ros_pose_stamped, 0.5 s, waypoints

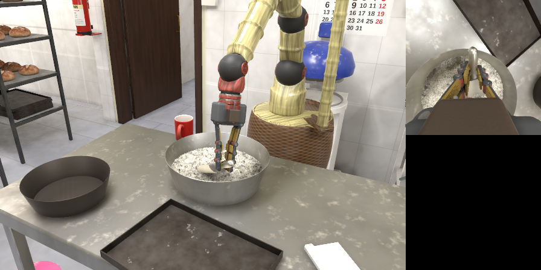R 510 467 1065, 17 27 -95, 98 0 18, 18. Camera 808 1249 1550, -26 -87 -42, -96 29 -1
pose: {position: {x: 0.5104, y: 0.4666, z: 1.0650}, orientation: {x: -0.688, y: -0.707, z: -0.158, w: 0.031}}
gripper: {position: 0.0177}

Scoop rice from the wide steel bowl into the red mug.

pose: {position: {x: 0.5153, y: 0.4188, z: 1.0163}, orientation: {x: -0.685, y: -0.721, z: -0.061, w: -0.079}}
gripper: {position: 0.0000}
